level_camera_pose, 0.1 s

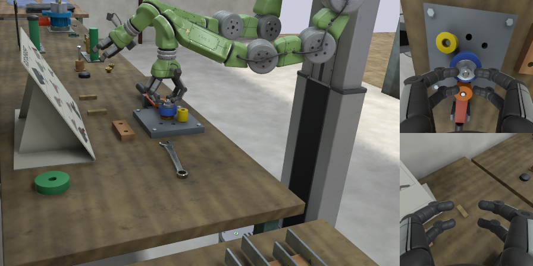R -333 364 1505, -72 67 18, 24 0 97, 39, tips 19 -27 130, 18 28 130, -18 27 130, -18 -28 130. L -84 464 1319, 0 100 0, -88 0 -48, 23, tips 18 20 131, 18 -20 131, -18 -19 131, -18 19 130. Base. Camera 1424, 3 39 92, 100 -7 0
R417591626428567518524500597039t500500500i500500500m500500500r500500500 L479616580500600500412500452023t500500500i500500500m500500500r500500500 B500500500

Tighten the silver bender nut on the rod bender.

Rm500501500 L478616578500600500443500418023i500499500
